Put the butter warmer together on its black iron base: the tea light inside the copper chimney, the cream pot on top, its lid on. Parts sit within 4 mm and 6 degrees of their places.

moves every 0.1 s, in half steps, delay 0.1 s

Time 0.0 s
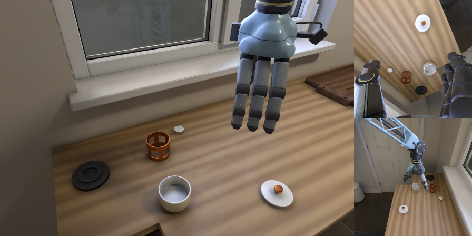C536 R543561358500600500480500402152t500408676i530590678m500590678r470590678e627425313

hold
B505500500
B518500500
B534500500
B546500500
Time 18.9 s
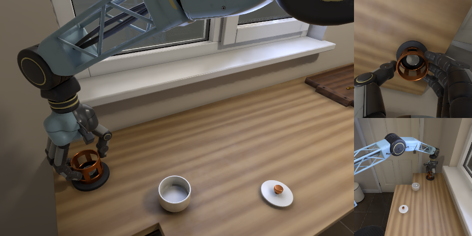C536 R440611356500600500425500434069t500452675i530534678m500544678r470533677e539498315

hold
Rt500513499i500495499m500488499r500496500
Rt500505500i500498500m500496500r500499500
Rt500499500i500501500m500501500r500501500
hold
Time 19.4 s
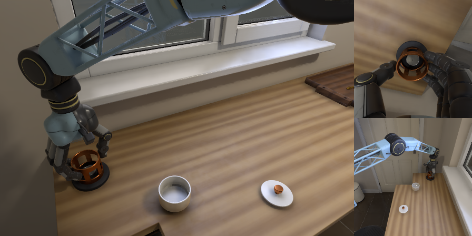C536 R440611356500600500425500434072t500450676i530535678m500545678r470534677e539498315

Ri500501500m500501500r500501500
Rt500499500i500501500m500501500r500501500
Rt500498500i500503500m500503500r500503500
Rt500494500i500509500m500506500r500509500
Rt500489500i500516500m500509500r500516501
Ri500516500m500509500r500518501
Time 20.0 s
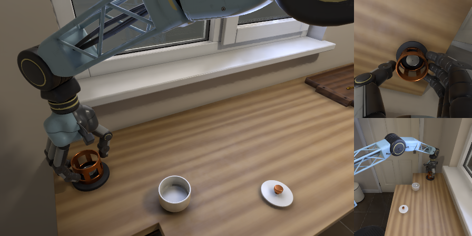C536 R440611356500600500425500434083t500445676i530543678m500551679r470542678e539498315

Rt500495500m500505499
Rt500499500i500506500m500501500
Rt500502500
Rt500503500
hold
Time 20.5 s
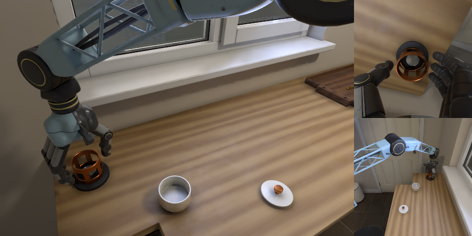C536 R440611356500600500425500434090t500442676i530555678m500555678r470555678e539498315

hold
R500486500t500497500i500504500m500504500r500505500
R502468501t500493500i500508500m500508500r500508500
R511446497t500490500i500511500m500511500r500511500
R523436493t500490500i500509500m500509500r500509500
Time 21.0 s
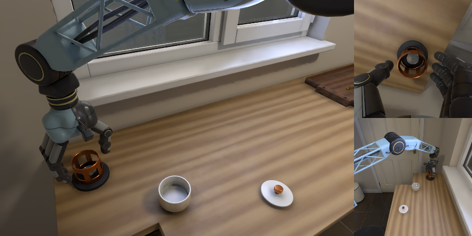C536 R440607356500600500425500434098t500438676i530560678m500560679r470560678e539496315

R547446485i500506500
R567464479
R586482474
R595494471t500499500
